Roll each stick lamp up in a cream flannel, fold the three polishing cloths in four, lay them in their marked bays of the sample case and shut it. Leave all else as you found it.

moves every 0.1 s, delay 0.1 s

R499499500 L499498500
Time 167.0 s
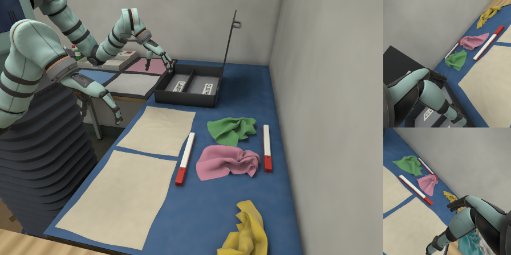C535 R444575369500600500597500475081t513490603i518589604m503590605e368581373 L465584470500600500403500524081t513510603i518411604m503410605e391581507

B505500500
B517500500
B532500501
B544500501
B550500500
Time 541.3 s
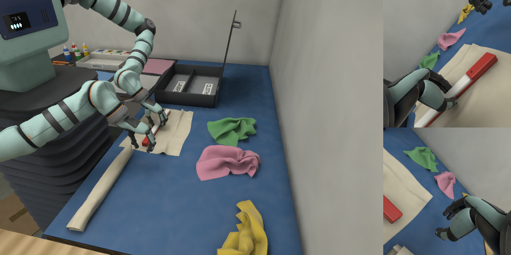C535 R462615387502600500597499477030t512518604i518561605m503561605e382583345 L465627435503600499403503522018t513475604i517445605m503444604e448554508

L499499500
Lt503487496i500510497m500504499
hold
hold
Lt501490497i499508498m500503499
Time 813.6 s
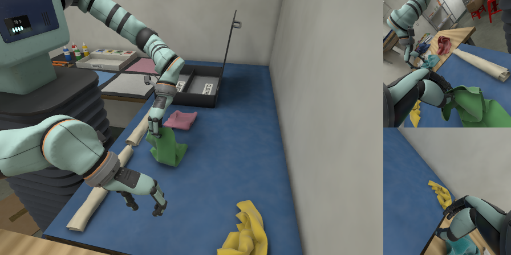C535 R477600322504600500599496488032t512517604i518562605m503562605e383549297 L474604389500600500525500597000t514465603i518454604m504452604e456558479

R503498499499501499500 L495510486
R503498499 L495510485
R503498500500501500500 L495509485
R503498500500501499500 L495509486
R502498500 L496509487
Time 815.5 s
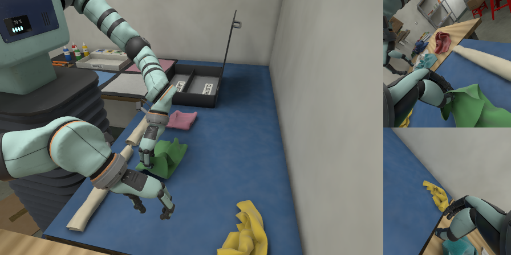C535 R481600320507600500599493484032t512517604i518562605m503562605e386550299 L470616371500600500525500597000t514465603i518454604m504452604e450561460

hold
hold
L498499498501500500500
L498500495
L498501493501500499500
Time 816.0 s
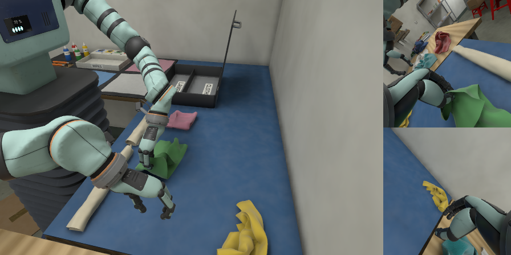C535 R481599320507600500599493484032t512517604i518562605m503562605e386550298 L470616370500600501525499597000t514465603i518454604m504452604e450561459

L497502492502500499500
L496502491503500499500
L495502490502500499500
L496503490502500499500
L496503489503500499500
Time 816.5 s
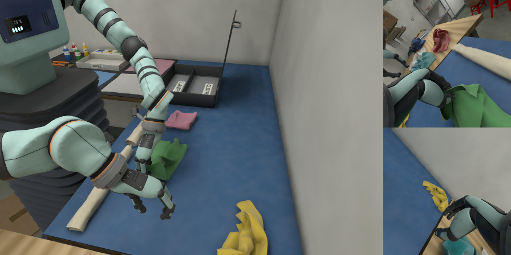C535 R481599320507600500599493484032t512517604i518562605m503562605e386550298 L468618365501600505525495597000t514465603i518454604m504452604e449559452

L496502488
L496502489502500499500
L496503490503500499500e496490480
L497502490502500499500e497488480
L497501491502500499500e495489481
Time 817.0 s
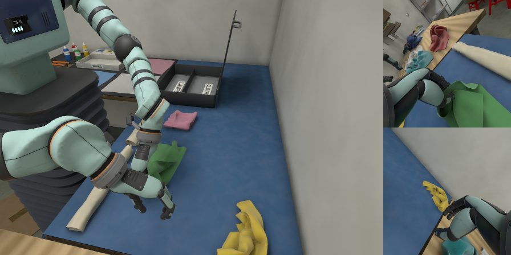C535 R481599320507600500599493484032t512517604i518562605m503562605e386550298 L467621359502599511525489596000t514465603i518454604m504452604e446555441

L496501493502500499500e493490482
L497501494e493491484
L498500496501499499500e494493486
L498499498e496496491
Le499498496
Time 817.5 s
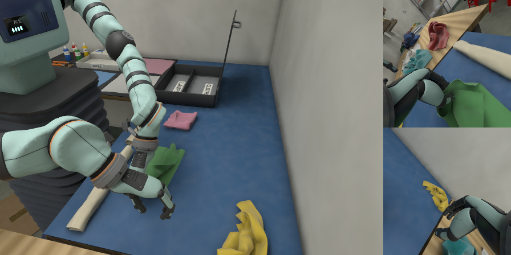C535 R481599320507600500599493484032t512517604i518562605m503562605e386550299 L466622354503599514524486596000t514465603i518454604m504452604e444551433

hold
hold
hold
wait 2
L498497502
hold
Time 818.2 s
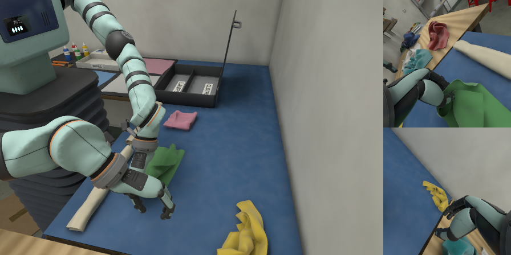C535 R481599320507600500599493484032t512517604i518562605m503562605e386550299 L466622354503599513524486596000t514465603i518454604m504452604e444550432

hold
L499498502
hold
L499500501498500501500
L499503501496500501500
L498506500494501501500
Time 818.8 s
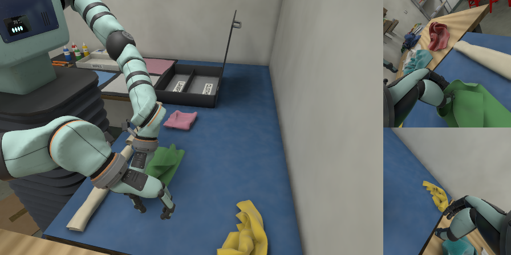C535 R481599320507600500599493484032t512517604i518562605m503562605e386550299 L465623354502599511524488596000t514465603i518454604m504452604e444551433

L498507499493501502500
L498506499494500502500e496502498
L498506500495500501500e498501499
L500503501496500500500e498501499
L499500502e498500499
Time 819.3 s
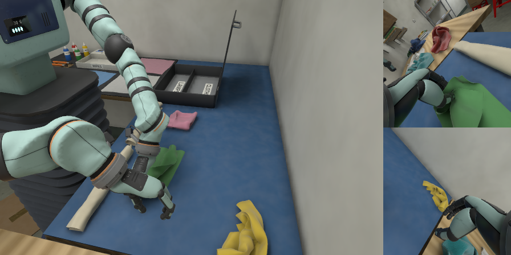C535 R481599320507600500599493484032t512517604i518562605m503562605e386550298 L465627353500600501525499597000t513465603i518454604m504452604e442553433

hold
L499498502
hold
hold
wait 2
Lt500494498i499504499
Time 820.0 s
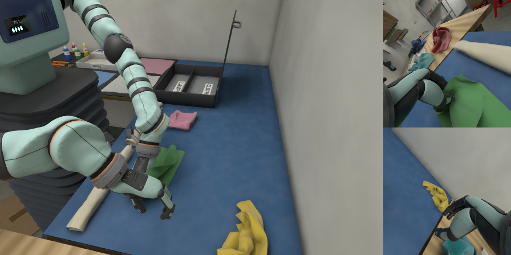C535 R481599320507600500599493484032t512517604i518562605m503562605e386550299 L465628353500600500525500597000t513465603i518454604m504452604e441553433

Lt500496499m500501500
Li499503499
L498497501t500501500i500499500m500498500
Lt500506501i500495501m500496501
Lt500509501i500494501m500495501
Li500495501
L499498502
Lt500505501i500495500m500496500
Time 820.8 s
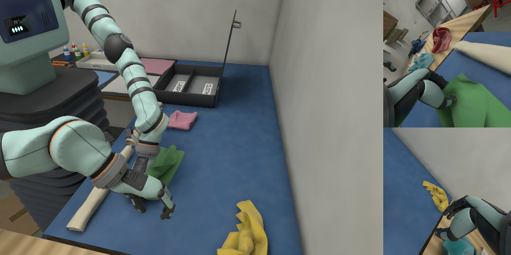C535 R481599320507600500599493484032t512517604i518562605m503562605e386550299 L465627353500600500525500597012t513473604i517448605m504448605e442553433

Le502496497
hold
hold
Lt500504500i500496500m500496500
Lt500504500
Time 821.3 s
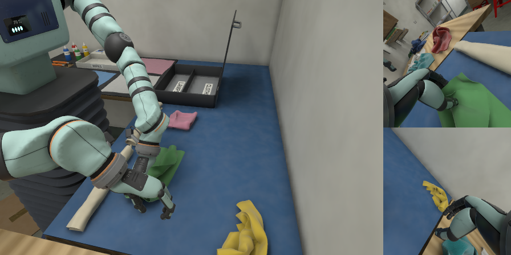C535 R481599320507600500599493484032t512517604i518562605m503562605e386550299 L465627353500600500525500597021t513477605i517443605m504444605e442552432

hold
hold
L499498501
hold
Lt500504500i500496500m500496500
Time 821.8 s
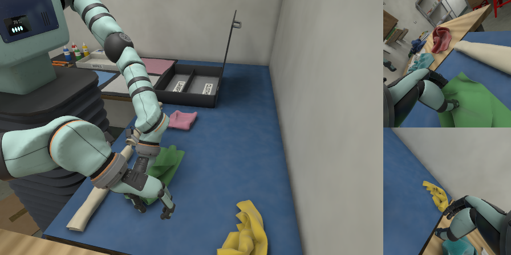C535 R481599320507600500599493484032t512517604i518562605m503562605e386550299 L465627352500600500525500597028t513481605i517440605m504440605e442552432

hold
Li500497500
hold
hold
hold
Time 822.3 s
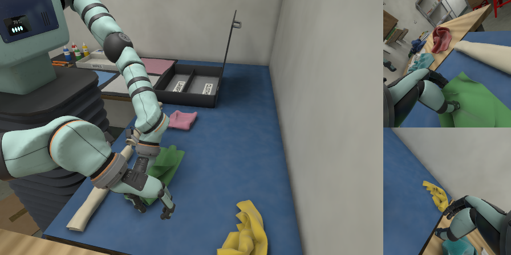C535 R481599320507600500599493484032t512517604i518562605m503562605e386550299 L465627352500600500525500597036t513484605i518436605m504436605e442552432

Lt500504500i500496500m500496500e502497499
L498497502
Li500497500m500497500
L499497501
Lt500504500i500497500m500497500
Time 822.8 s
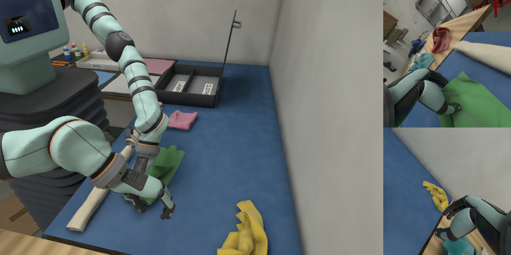C535 R482599320507600500599493484032t512517604i518562605m503562605e386550299 L465627352500600500525500597043t513488605i518433605m504433605e443551433

Lt500504500i500496500m500496500
Lm500497500
hold
Lt500504500i500496500m500496500
Lt500505500
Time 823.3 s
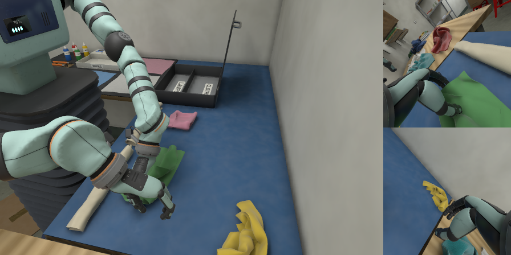C535 R481599320507600500599493484032t512517604i518562605m503562605e386550299 L465627352500600500525500597050t512492605i518429605m504429605e443551432

L498497502
hold
L499495501
L500490501e508494503
L499485502e514491509
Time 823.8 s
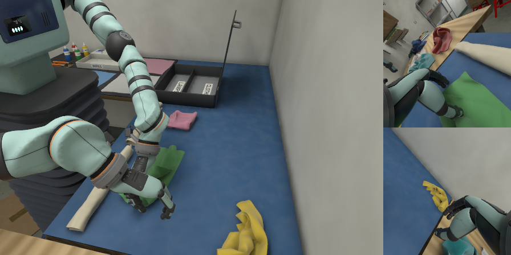C535 R481599320507600500599493484032t512517604i518562605m503562605e386550299 L465626352500600500525500597058t512496605i518426605m504426605e443551433

L499480503
L499477503
L499479503
L499484503i500501500
L499488504500499501500t500496500i500504500m500502500
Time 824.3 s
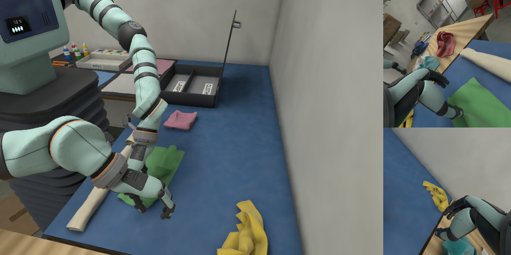C535 R482599320507600500599493484032t512517604i518562605m503562605e386550299 L465616353501600500525500597058t512496605i518426605m504426605e452545439

L499491505500497501500t500498500i500501500m500501500
L501493507500496500500t500497500i500503500m500502500
L502493509500494499500t500501500i500499500
L501493511499492500500t500499500i500502500
L502494513499491500500t500494500i500505500m500502500e513487512
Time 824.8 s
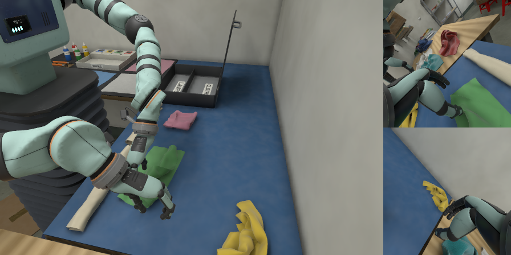C535 R481599320507600500599493484032t512517604i518562605m503562605e386550299 L466613356501600500517500599054t513494605i518428605m504427605e457541444

L502494515500490500500t500501500i500501500m500501500
L502494516500489500500t500497500i500503500m500502500
L502494517500488500500t500501500i500498500m500501500
L502495519500486501500t500501500i500501500
L503495520500485501500t500496500i500503500m500502500
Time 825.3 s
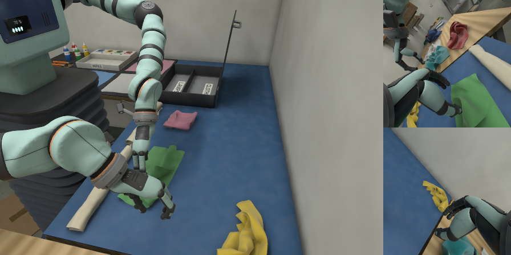C535 R481599320507600500599493484032t512517604i518562605m503562605e386550298 L468610364501600499495501600049t513492605i518431605m504429605e464533451

L503496521500485500500t500501500i500501500m500501500
L503496521500484500500t500497500i500503500m500502500
L504496521499483500500t500500499i500499500
L504496521499483500500t500498500i500501500
L504496522500483500500t500494499i500504499m500503499
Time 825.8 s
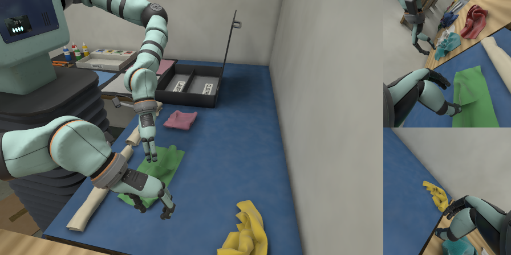C535 R481599320507600500599493484032t512517604i518562605m503562605e386550298 L470609375501600499465502594045t513490605i518433605m504431605e467536464

L504496522500483500500t500499500i500499500m500501500
L504497522500483499500t500499500i500501500m500501500
L504497521499484499500i500498500m500501500
L504496521499484500500i500501500
L503497521500484500500t500499500e498504512
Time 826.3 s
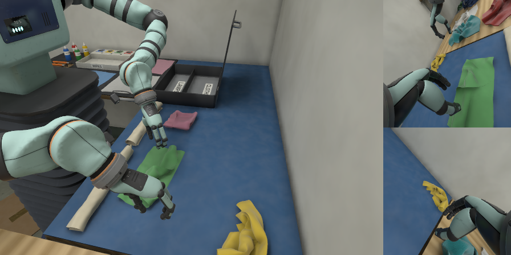C535 R481599320507600500599493484032t512517604i518562605m503562605e386550298 L473607386502600498437503578042t513488605i518434605m504433605e465542476

L503497519500485500500t500498500
L503497518500486500500t500494499i500503500m500502500
L503498518500486500500t500499500i500501500m499500500
L503498517500487499500t500495500i500503500m500502500
L502498516500488499500t500501500i500501500
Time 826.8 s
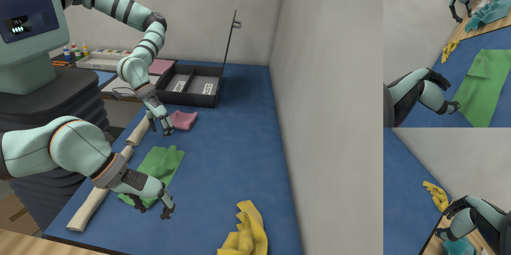C535 R481599320507600500599493484032t512517604i518562605m503562605e386550298 L475606396502600498418503557037t513485604i518436605m503434605e464545483

L502497514500490500500t500498500m500501500
L502497512500491500500t500494499i500504500m500502500
L502498510500492500500t500500501i501500500m500499500
L500498507500495500500t500501500i500499500m500502500
L499498504i500498500
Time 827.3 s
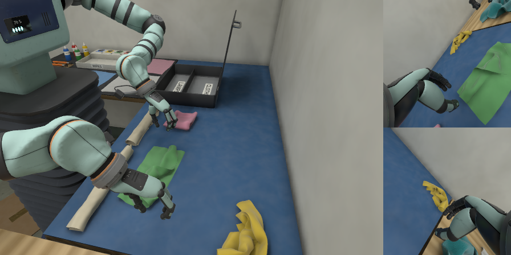C535 R481599320507600500599493484032t512517604i518562605m503562605e386550298 L476605402503600498409503542032t513482604i518439605m503436605e462548487

L500498502500499499500
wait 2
L499499501
hold
L499500500
hold
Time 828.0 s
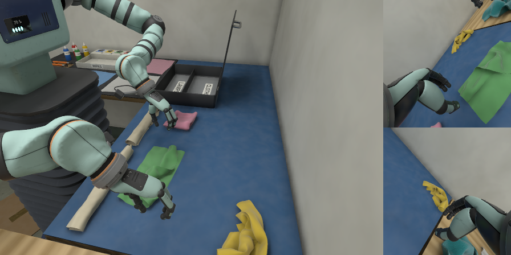C535 R481599320507600500599493484032t512517604i518562605m503562605e386550298 L476605403504600498409504541034t513484604i518437605m503438605e461548487

hold
hold
R497501507499499500500 L500500501t500501500m500499500
R494503513499497500500t500499500i500501500m500501500 L501502500500499500500t500502500i500499500m500498500
R493505517500496500500 L501503499
R493506519500496501500 L502503499500499500500t500502500i500498500
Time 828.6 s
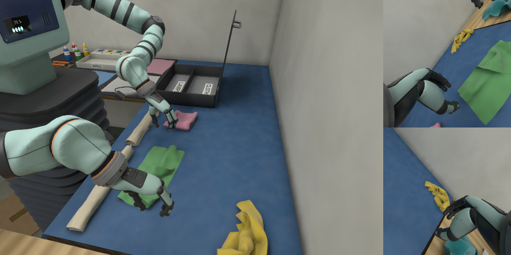C535 R480600323507600499599493486032t512517604i518562605m503562605e386551299 L477606403503600498408504540035t512484604i518437605m503437605e461549486

R492507521500496501500 L502504499500498500500
R491508523500495500500t500499500 L502505499m500499500
R490509525500495500500 L503506499500498500500t500501500i500499500e501500495
R490509526500495501500t500499500i500501500m500501500 L502506499500498501500t500502500i500499500m500498500
R490509527500494501500 L502506499500498501500
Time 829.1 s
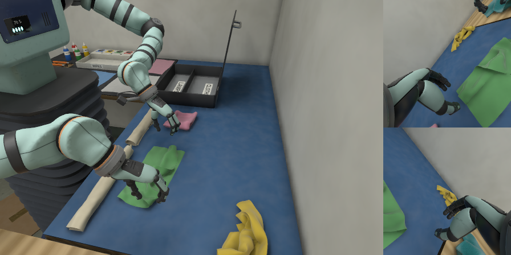C535 R476605334506600499600494495034t512516604i518563605m503563605e385555301 L478610401503600499407504537038t512486604i518435605m503435605e461550484

R490509527500494501500t501499500 L503505499500498500500i500498500m500498500
R489510528500494501500 L503505499500498500500
R489509527500494500500t500499500i500501500m500501500 L503506499500498500500t500502500i500498500
R489509526500495500500t500499500 L503506499
R490509526500495501500t500499500 L502506498500498500500i500499500m500499500
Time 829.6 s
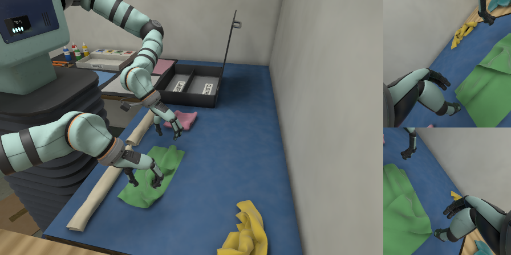C535 R471611349504600500600496506036t513515604i518564605m503564605e384561306 L480614400502600499406502534042t512488604i518433605m503433605e460552482

R491508524500495501500t500499500 L502505498
R492508523500495500500t500499500i500501500m500501500 L502504499500498500500t501501500i500499500m500498500
R492507520500495500500t500499500 L502504499
R492506518500496501500t500499500i500501500 L502504499500499500500t500502500i500498500m500498500
R494505515500497501500t500499500 L501503500
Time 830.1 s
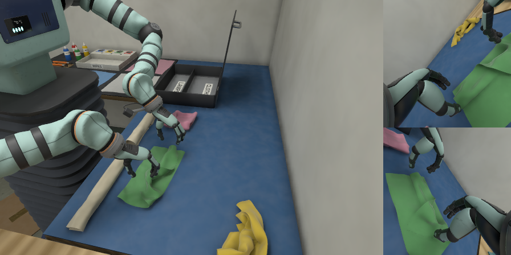C535 R466617362504600500599497516038t513514604i518565605m503565606e384566311 L482617399502600499405502531045t513489604i518432605m503431605e459553479

R495504513500498500500 L500502500500499500500t500501500
R497501508
R498499503500499500500e503497499
hold
hold
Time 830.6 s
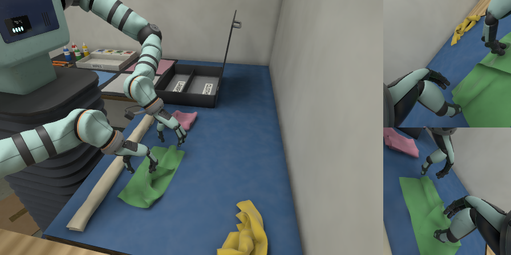C535 R464619367503600500598497519039t513513604i518565605m503565606e385568313 L482619399502600500404502529048t513491604i518431605m503430605e459554478

hold
hold
L500498500
hold
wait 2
L499502501
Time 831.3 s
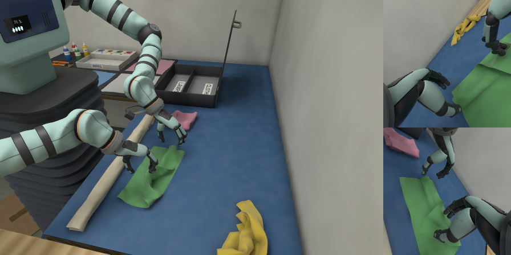C535 R464619367503600500598497519039t513513604i518565605m503565606e385568313 L483619399502600500404502530048t513491604i518431605m503430605e459554478

L499506501
L499508500
L499509500
L499510501500500501500
L499510501
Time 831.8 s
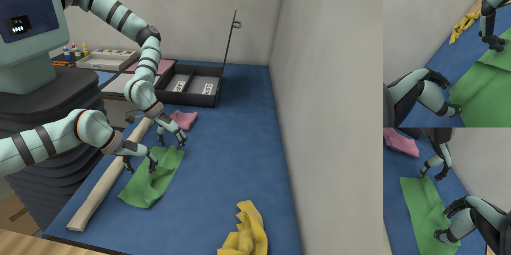C535 R464619367503600500598497519039t513513604i518565605m503565606e385568313 L483623398502600500404502530048t513491604i518430605m503430605e457556477

L498509501
L498507501
hold
hold
hold
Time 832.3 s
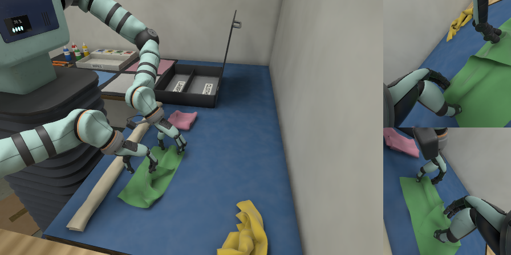C535 R464619367503600500598497519039t513513604i518565605m503565606e385568313 L482627399501600500404501530048t513491604i518430605m503430605e456558476

L500499501t500498500i500501500
Lt500494500i500504500m500502500
Lt500497500i500502500
Lt500496500i500502500
Lt500493500i500505500m500503500
Lt500498500i500503500m500504500
Lt500497500i500503500m500502500
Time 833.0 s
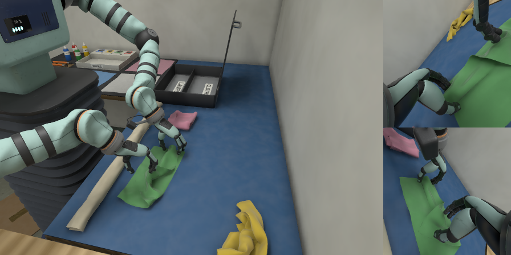C535 R464619367503600500598497519039t513513604i518565605m503565606e385568313 L482628399501600500404501530040t513485604i518434605m503432605e456557476

Lt500502500m500501500
Lt500501500m500502500
Lt500496500i500503500m500501500
Lt500499500i500502500m500502500
Lt500499500i500501500m500501500
Lt500494499i500504500m500503500
Lt500501500i500499500m500500501
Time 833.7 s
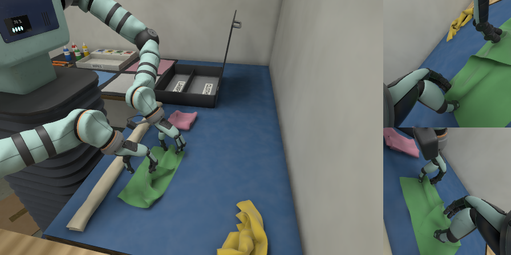C535 R464619367503600500598497519039t513513604i518565605m503565606e385568313 L482628399501600500404501530032t513483604i518438605m503437605e456557476

Lt500496500i500503500m500501500
Lt500500501m500502500
Lt500499500i500501500m500501500
Lt500494498i500504499m500503499
Lt500499500i500501500m500504500
Lt500496500i500503500m500502500
Lt501493499i500504500m500502500
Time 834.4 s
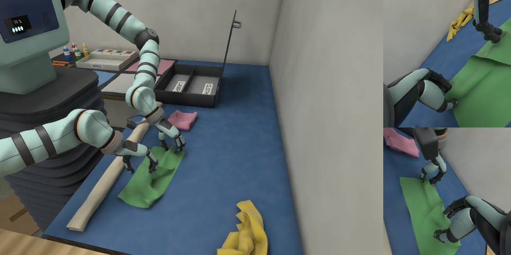C535 R464619367503600500598497519039t513513604i518565605m503565606e385568313 L482628399501600500404501530023t513477604i518443605m503440605e456557476

Lt501488497i500508498m500503499
Lt501488497i500508498m500504499
Lm500504499
Li500503499
Lt500497499i500503500m500503500
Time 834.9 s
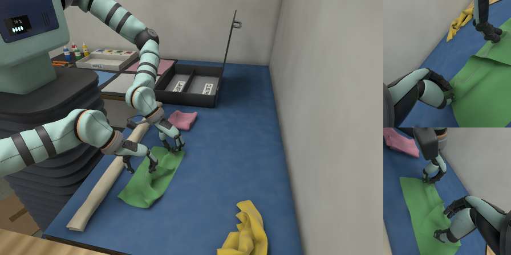C535 R464619367503600500598497519039t513513604i518565605m503565606e385568313 L482628399501600500404501530005t514465601i518451603m503445604e456557476

Lt500497499
Lm500502500
Lt500496499i499504499m500502500
Lt500495499m500502500
hold
Li500505498m500502499
Lt500494498i500506498m500502499
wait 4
R499498500 L500494500e504495499
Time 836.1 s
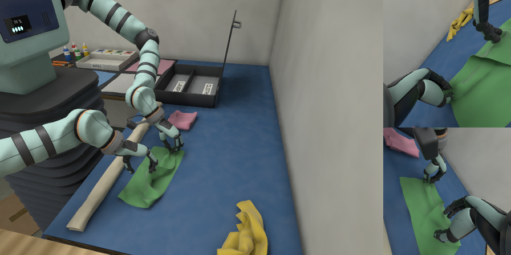C535 R464619367503600500598497519039t513513604i518565605m503565606e385568313 L482628399501600500404501530000t514463602i517452604m503450604e456557476

R499497499 L500489500
R498497498 L501486501500501500500
R497497498 L501484501
R497497499 L502482500500501499500
R497497498 L502482500
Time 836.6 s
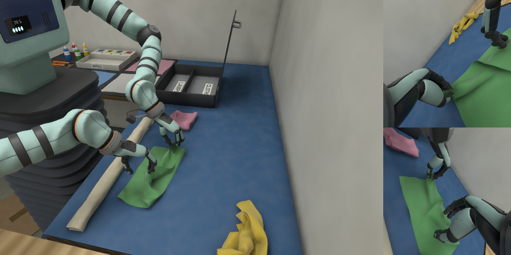C535 R463618366503600500598497519039t513513604i518565605m503565606e384567312 L483621399501600500405501531000t513463602i517452604m503450604e458555477

R497497498501501500500 L501484501499501499500m500501500
R497497498 L501486501
R497497497 L501489501500501499500
R497497497 L500492501m500501500
R497497498 L498496501499501499500
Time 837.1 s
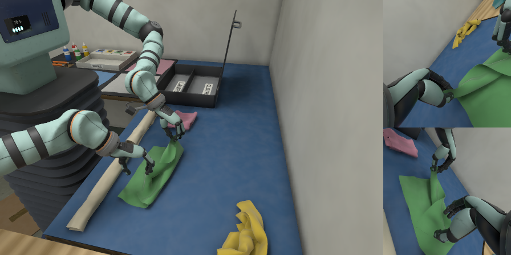C535 R462617364503600501598497518039t513513604i518565605m503565606e382566310 L484614399503600499405503532000t512463602i517452604m503451604e460552479

R497498498500501500500 L496499501499502497500i500506498e500499502
R496498498 L493502503499502496500e499502503
R496497498499501500500 L490504504498501496500e496506504
R496498497499502500500 L489505504498501495500m500501500
R496498497500502500500 L488506504498502494500i499506498
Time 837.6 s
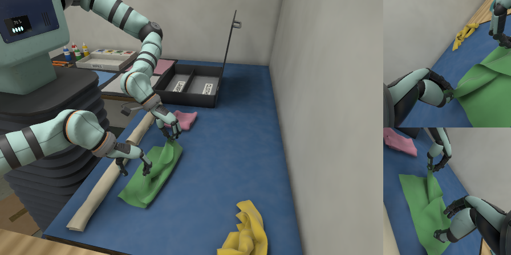C535 R460617362503600500599497517039t513513604i518565605m503565606e381566309 L481616399509600496407510534000t512463602i518452604m503451604e459553481

R496498498500502500500 L488506504498502495500t502494498
R497497498 L488505504498501495500
R498498498500501500500 L490504503498501496500m500502499
R498498499 L492503503498501497500i500507498
R498498500500501500500
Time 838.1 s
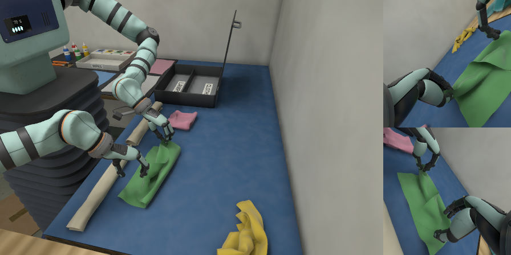C535 R459616361503600501599497514039t513513604i518565605m503565606e379566309 L476619401518598493409519537000t512463602i517452604m503451604e455558484

L498499501500500499500
Lt502493498
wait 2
Li499508497
Lt502493497m500502500
R499499500 L502499500500500501500
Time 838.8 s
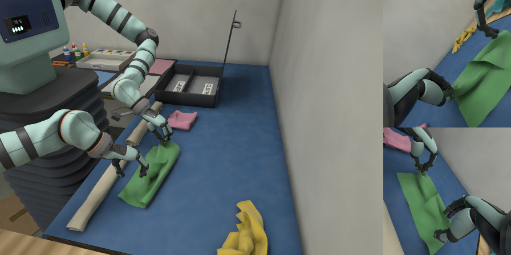C535 R459616361503600501599497513039t513513604i518565605m503565606e379566309 L475619401519598492409521537000t512463602i518452605m503452604e455559484

R499500500t500501500i500499500m500499500 L506500499501500502500
R498500500500501500500 L510500498501500503500
R498501499500502500500m500498500 L512500497501500504500e508490493
R498501499t500503500i500498500 L513500497502500504500
R497501499500501500500t500501500i500499500 L514500497502500504500
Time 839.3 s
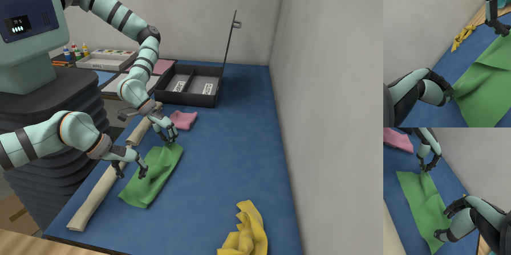C535 R458617360503600501599497511037t513514604i518564605m503564605e378566309 L480620400514599494408515537000t512463602i518452605m503452604e457556482

R497501499500502500500t500503500i500498500m500499500 L514500496502500504500
R497501499t500501500 L514500496502500504500
R497502500500502500500t500503500i500498500m500498500 L513500497501500504500
R497501499t500501500 L511500498501500504500
R498501499499501499500m500499500 L508500499501500503500
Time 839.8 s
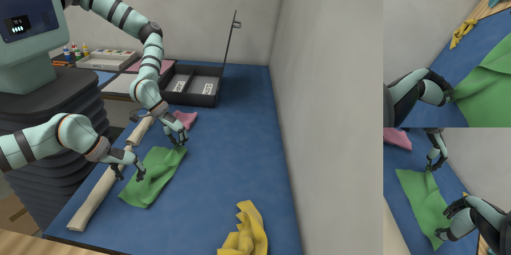C535 R457619359502600501600498508032t513517604i518562605m503562605e376567309 L488621398506600498407506537000t512463602i518452605m503452604e460552478

R498501500499501499500 L505499500
R498500500500502500500 L503498500t502495498i499507497
R498500499 L501499500500500500500t501501500i500503499m501500500
R498500500500501500500 L499499500t501510502i500495500m500495501
R498500500500501500500i500499500m500499500 Lt501508502i500498500m500498501
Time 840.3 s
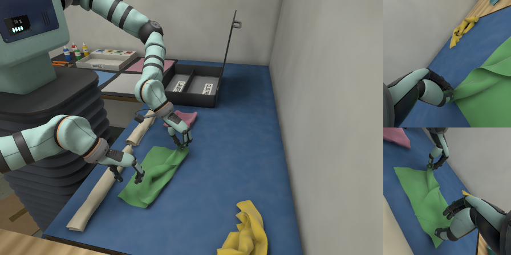C535 R456620359503600500600497506032t513517604i518561605m503562605e375568310 L490622397504600499407504538000t512464603i518453605m504452604e460551476

R498500499500501500500 L499498501t500513502i500491501m500493501
R498500499500502500500t500501500 Lt500506501i500496501m500497500
R498500500 Lt500507500i500494500m500494500
R498500500500501500500 Lt500509500i500492500m500492500
R499500500 L498493501500501500500t500508500e504494501
